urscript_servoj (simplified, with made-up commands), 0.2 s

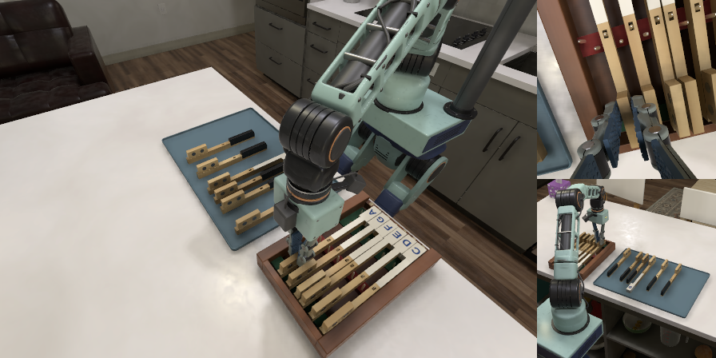R joints -33 46 -14 71 12 65 15, 583 257 80, 0 1 -100, -4 100 1, 15. Torso joints 356. Base. Camera 770 459 562, -35 -60 -72, -86 51 -1
servoj([-0.5767, 0.7997, -0.2518, 1.2327, 0.2062, 1.1335, 0.2660])
rq_move(228)
set_torso([0.356])
set_base([0.000, 0.000, 0.0000])

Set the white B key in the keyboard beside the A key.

servoj([-0.5723, 0.7740, -0.2543, 1.2249, 0.1999, 1.1665, 0.2643])
rq_move(207)
